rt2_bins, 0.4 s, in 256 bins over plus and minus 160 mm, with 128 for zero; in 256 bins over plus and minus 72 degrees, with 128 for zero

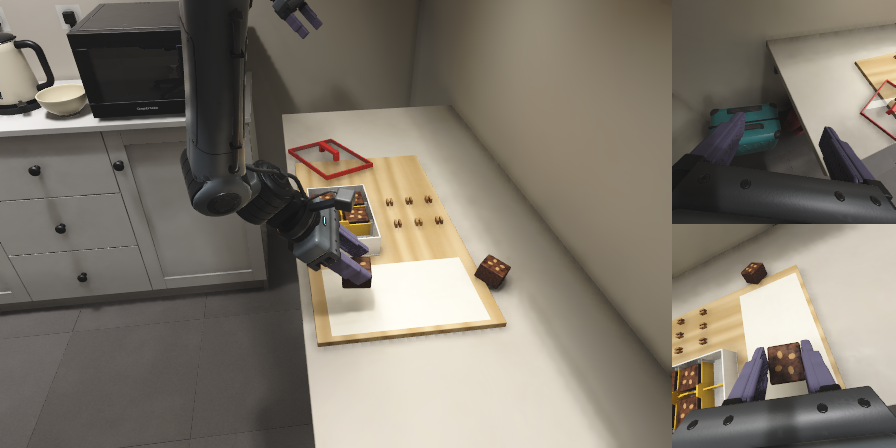R 196 -522 117, 66 -18 -73, -42 -89 -16, 43. L 523 386 221, 49 -54 -68, -74 -67 0, 94. Base. Camera -89 -1013 626, 36 71 -61, 89 -45 0

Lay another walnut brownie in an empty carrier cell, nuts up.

0 165 188 124 121 132 133 140 128 128 128 128 128 128 0 128 128 128
